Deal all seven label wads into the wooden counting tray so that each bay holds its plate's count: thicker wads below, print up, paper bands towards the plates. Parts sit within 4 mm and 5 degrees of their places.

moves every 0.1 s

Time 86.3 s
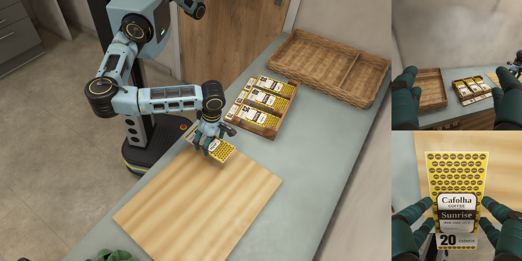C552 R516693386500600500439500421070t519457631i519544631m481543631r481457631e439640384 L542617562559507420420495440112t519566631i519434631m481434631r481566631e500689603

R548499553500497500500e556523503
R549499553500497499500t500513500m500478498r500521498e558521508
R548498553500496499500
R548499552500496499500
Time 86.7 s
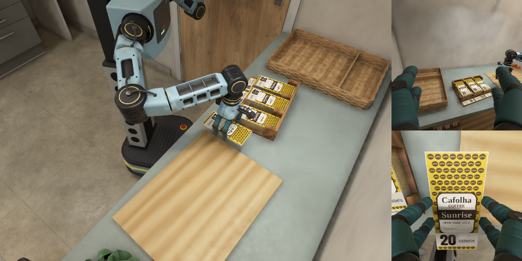C552 R532693403499600500442500418070t519457631i519544631m481543631r481457631e459647386 L542617562559507420420495440112t519566631i519434631m481434631r481566631e500689603

R548499552500496500500t500514499i500477498m500477497r500523498
R548499553500497499500t500515499i500476497m500475497r500524497
R548499553500497499500
R548499553500497499500
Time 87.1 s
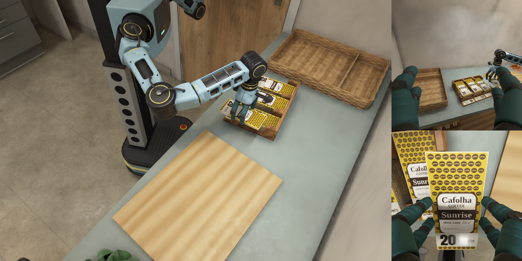C552 R549692420499600500445499416070t519457631i519544631m481543631r481457631e478652395 L542617562560507420420495440112t519566631i519434631m481434631r481566631e500689603

R548499552500497499500
R548499552500497499500
R547501551500497499500
R545504548500497499500
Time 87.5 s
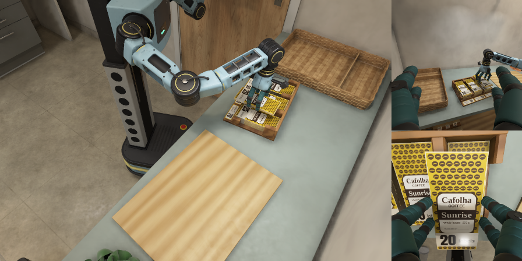C552 R565693437498600500448499414070t519457631i519544631m481543631r481457631e496651409 L542617562560507420420495440112t519566631i519434631m481434631r481566631e500689603

R537509540
R527512530500498498500
R515510517
hold
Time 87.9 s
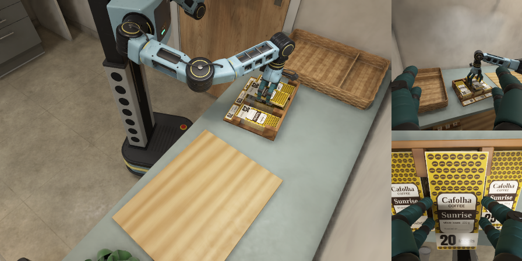C552 R576696449498600500450499413070t519457631i519544631m481543631r481457631e505650422 L542617562560507420420495440112t519566631i519434631m481434631r481566631e500689603

hold
hold
R499500499
hold
hold
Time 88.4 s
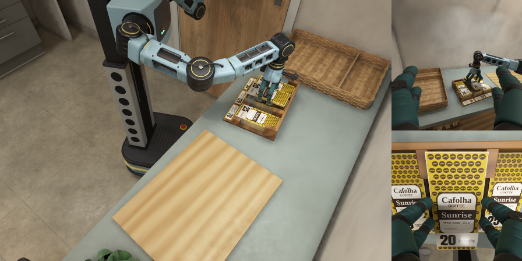C552 R576696449500600500450500413070t519457631i519544631m481543631r481457631e505650422 L542617562559507420420495440112t519566631i519434631m481434631r481566631e500689603

hold
R498500498
hold
hold
hold
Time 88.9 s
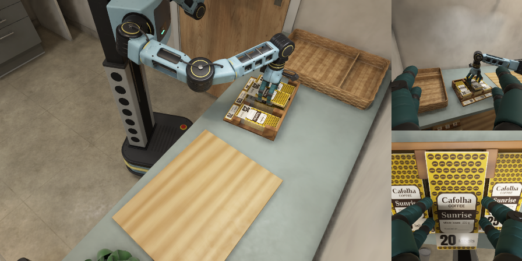C552 R576697449500600500450500413070t519457631i519544631m481543631r481457631e505651422 L542617562559507420420495440112t519566631i519434631m481434631r481566631e500689603

hold
R499505499500499500500
R500510499
R501515498
R501516498
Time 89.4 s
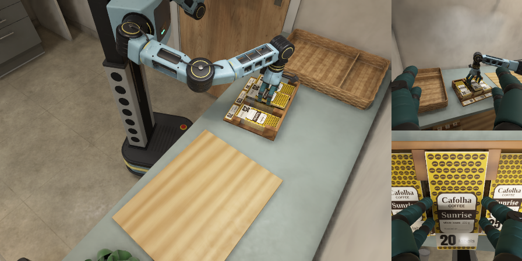C552 R576699449499600500451500413070t519457631i519544631m481543631r481457631e505651423 L542617562559507420420495440112t519566631i519434631m481434631r481566631e500689603

R500512498
hold
R499502499
hold
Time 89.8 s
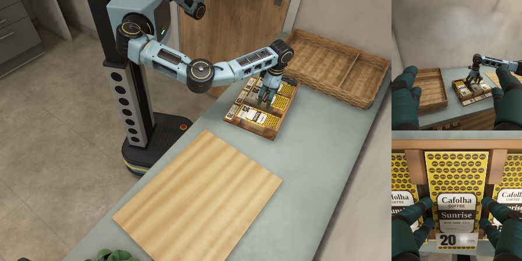C552 R577703448500600500451500413070t519457631i519544631m481543631r481457631e505653423 L542617562559507420420495440112t519566631i519434631m481434631r481566631e500689603

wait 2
Rt500488500i500509500m500509500r500491500
Rt500482498i500511499m500511499r500489499
Rt500480497i500512498m500512498r500488498
Rt500494499i500507499m500507499r500493499
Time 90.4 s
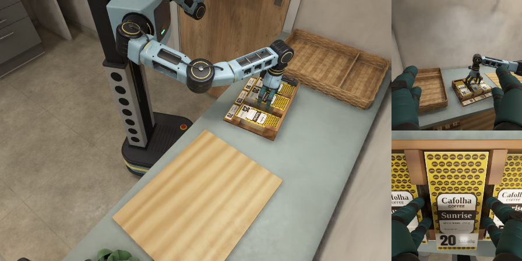C552 R577703448500600500451500413094t519442630i519552631m481552631r481448631e505653423 L542617562559507420420495440112t519566631i519434631m481434631r481566631e500689603

Rt500506501i500499500m500500501r500500501
Rt500510502m500497501r500503501
Ri500496501
Rt500504500m500497500r500503500
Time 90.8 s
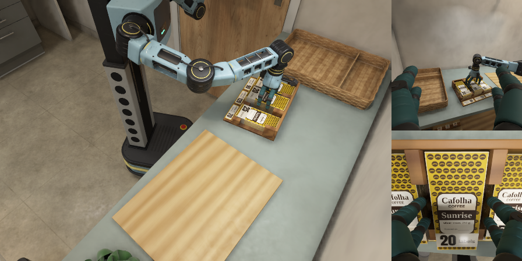C552 R577703448500600500451500413087t519448631i519552631m481552631r481448631e505653423 L542617562559507420420495440112t519566631i519434631m481434631r481566631e500689603

hold
Rt500501500m500499500r500501500
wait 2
R499487500t500499500i500501500m500501500r500499500
R498475500500500499500
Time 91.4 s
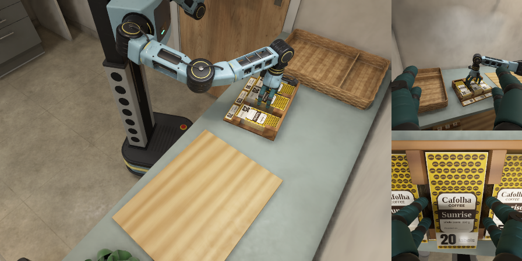C552 R577701448500600500451500413085t519450631i519551631m481551631r481449631e505652423 L542617562559507420420495440112t519566631i519434631m481434631r481566631e500689603

R497462500498500496500
R494458500496500493500
R491460500493500488500
R488466500491500484500
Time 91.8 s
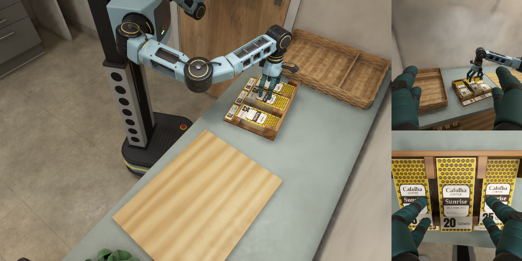C552 R576688449509599495451500413085t519449631i519551631m481551631r481449631e504648419 L542617562559507420420495440112t519566631i519434631m481434631r481566631e500689603

R485473500490500481500
R482477501489500480500
R479480501489500481500
R478482501489500481500
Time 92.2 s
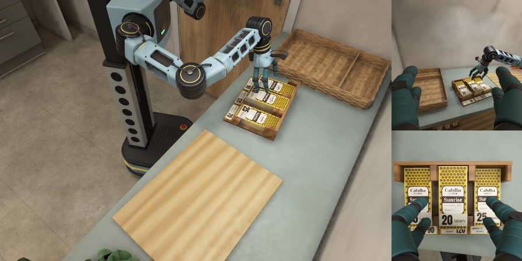C552 R571680449531593482451500413085t519449631i519551631m481551631r481449631e498647410 L542617562559507420420495440112t519566631i519434631m481434631r481566631e500689603

R477483501490500481500
R477484501490500481500
R478485501491500484500
R481487501493500487500
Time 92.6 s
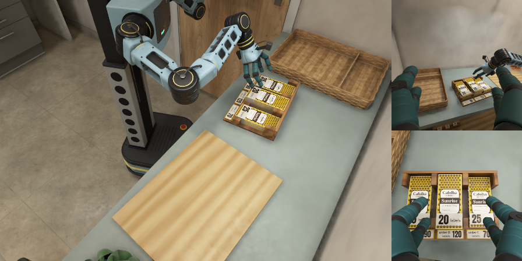C552 R564675449550582472451500413085t519449631i519551631m481551631r481449631e493646404 L542617562559507420420495440112t519566631i519434631m481434631r481566631e500689603

R487491501495500492500
hold
R497498500
hold
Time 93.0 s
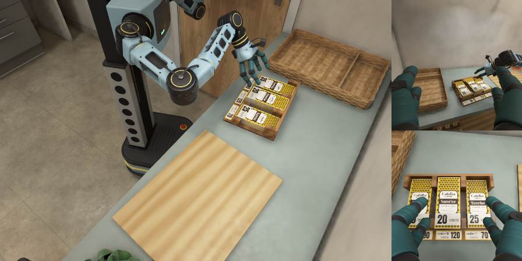C552 R562673449554578470451500413085t519449631i519551631m481551631r481449631e491646403 L542617562559507420420495440112t519566631i519434631m481434631r481566631e500689603

hold
hold
hold
hold
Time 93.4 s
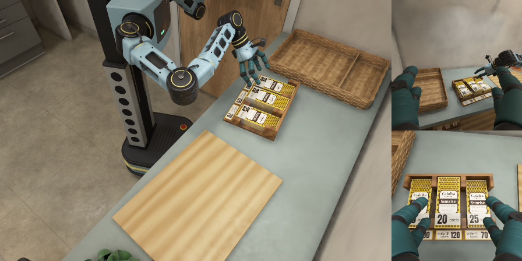C552 R562673449554579470451500413085t519449631i519551631m481551631r481449631e491646403 L542617562559507420420495440112t519566631i519434631m481434631r481566631e500689603

hold
hold
hold
hold
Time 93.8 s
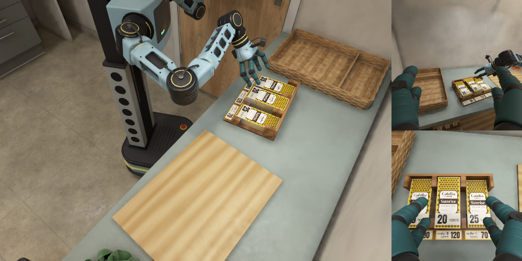C552 R562673449554579470451500413085t519449631i519551631m481551631r481449631e491646403 L542617562559507420420495440112t519566631i519434631m481434631r481566631e500689603

done
